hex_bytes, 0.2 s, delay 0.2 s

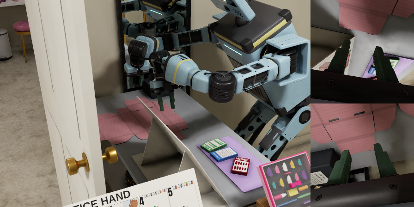R -120 729 1691, -11 96 26, -92 0 -40, 40. L 26 734 1446, 12 95 -27, 92 0 40, 40. Base. Camera 875, -2 44 90, 100 3 0

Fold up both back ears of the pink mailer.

6D78F98B3800800800E047EC665860800800800E0E805800800
